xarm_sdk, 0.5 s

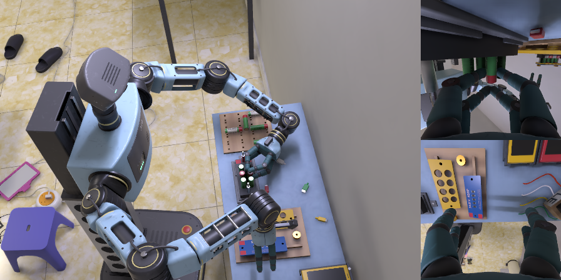R 502 -247 154, 0 0 -100, 19 -98 0, 112, tips 19 -66 131, 19 66 131, -19 66 131, -19 -66 131. L 448 49 79, -55 -82 -15, 83 -55 0, 14, tips 19 16 131, 19 -14 130, -19 -7 130, -19 5 131. Base. Camera 531 -813 1411, -14 59 -80, 99 11 -9
right.set_servo_cartesian([502.4, -247.3, 154.3, -179.9, 0.0, 10.8])
right.set_gripper_position(850)
right.move_thumb(18.6, -65.9, 131.1)
right.move_index(18.6, 65.7, 131.2)
right.move_middle(-18.6, 65.7, 131.2)
right.move_ring(-18.6, -65.7, 131.2)
left.set_servo_cartesian([447.9, 49.0, 79.2, -178.1, 81.2, 58.1])
left.set_gripper_position(104)
left.move_thumb(18.9, 15.7, 131.0)
left.move_index(18.6, -14.1, 129.9)
left.move_middle(-18.6, -7.0, 130.1)
left.move_ring(-18.6, 4.8, 130.7)
base.move(0.0, 0.0, 0.0)

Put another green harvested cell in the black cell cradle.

right.set_servo_cartesian([502.6, -247.1, 154.2, -179.9, 0.0, 10.8])
right.move_thumb(18.6, -65.8, 131.2)
left.set_servo_cartesian([447.8, 49.0, 78.4, -178.1, 80.7, 58.2])
left.set_gripper_position(134)
left.move_thumb(18.9, 18.6, 131.3)
left.move_index(18.6, -16.9, 129.9)
left.move_middle(-18.6, -9.8, 130.2)
left.move_ring(-18.6, 7.5, 130.8)
base.move(-0.1, 0.1, 0.0)
